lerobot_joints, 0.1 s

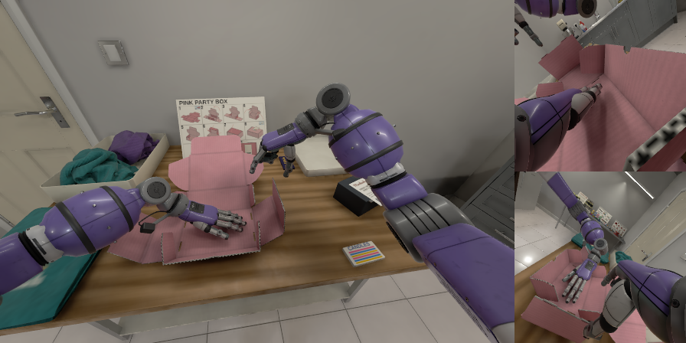R joints 91 27 -29 82 88 -94 -46, 566 -97 186, 4 16 -99, 7 98 17, 54, tips 16 1 124, 15 96 126, 6 44 74, -10 40 66. L joints 93 40 -75 82 104 -59 -62, 528 92 -19, 2 -6 -100, 0 100 -6, 31, tips 56 -104 74, 27 -143 97, 4 -156 99, -18 -145 98. Torso joints 367. Base. Camera 190 -11 462, 80 -11 -59, -13 -99 0
{"right_j1.pos": 91.0, "right_j2.pos": 27.4, "right_j3.pos": -29.3, "right_j4.pos": 81.8, "right_j5.pos": 87.6, "right_j6.pos": -94.2, "right_j7.pos": -46.1, "right_grip.pos": 57, "right_thumb_x.pos": 15.8, "right_thumb_y.pos": 0.6, "right_thumb_z.pos": 124.5, "right_index_x.pos": 15.3, "right_index_y.pos": 96.2, "right_index_z.pos": 125.6, "right_middle_x.pos": 5.9, "right_middle_y.pos": 43.8, "right_middle_z.pos": 74.2, "right_ring_x.pos": -9.8, "right_ring_y.pos": 39.8, "right_ring_z.pos": 66.2, "left_j1.pos": 92.6, "left_j2.pos": 40.1, "left_j3.pos": -75.4, "left_j4.pos": 82.3, "left_j5.pos": 103.7, "left_j6.pos": -58.6, "left_j7.pos": -61.7, "left_grip.pos": 32, "left_thumb_x.pos": 55.7, "left_thumb_y.pos": -103.7, "left_thumb_z.pos": 74.1, "left_index_x.pos": 26.6, "left_index_y.pos": -143.2, "left_index_z.pos": 96.9, "left_middle_x.pos": 4.3, "left_middle_y.pos": -155.8, "left_middle_z.pos": 98.9, "left_ring_x.pos": -17.9, "left_ring_y.pos": -144.8, "left_ring_z.pos": 97.6, "t1.pos": 366.9, "forward.pos": 0.0, "left.pos": 0.0, "turn_left.pos": 0.0}

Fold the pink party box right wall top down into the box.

{"right_j1.pos": 90.6, "right_j2.pos": 26.9, "right_j3.pos": -30.1, "right_j4.pos": 82.3, "right_j5.pos": 85.9, "right_j6.pos": -92.6, "right_j7.pos": -48.0, "right_grip.pos": 42, "right_thumb_x.pos": 15.2, "right_thumb_y.pos": 10.8, "right_thumb_z.pos": 113.8, "right_index_x.pos": 15.3, "right_index_y.pos": 84.8, "right_index_z.pos": 117.4, "right_middle_x.pos": 5.9, "right_middle_y.pos": 43.6, "right_middle_z.pos": 74.8, "right_ring_x.pos": -9.8, "right_ring_y.pos": 39.8, "right_ring_z.pos": 66.1, "left_j1.pos": 94.0, "left_j2.pos": 38.5, "left_j3.pos": -78.3, "left_j4.pos": 81.2, "left_j5.pos": 99.8, "left_j6.pos": -60.1, "left_j7.pos": -58.4, "left_grip.pos": 17, "left_thumb_x.pos": 55.8, "left_thumb_y.pos": -103.7, "left_thumb_z.pos": 74.1, "left_index_x.pos": 27.5, "left_index_y.pos": -136.1, "left_index_z.pos": 104.4, "left_middle_x.pos": 3.3, "left_middle_y.pos": -132.3, "left_middle_z.pos": 119.9, "left_ring_x.pos": -17.9, "left_ring_y.pos": -142.6, "left_ring_z.pos": 100.1, "t1.pos": 366.5, "forward.pos": 0.0, "left.pos": 0.1, "turn_left.pos": 0.0}
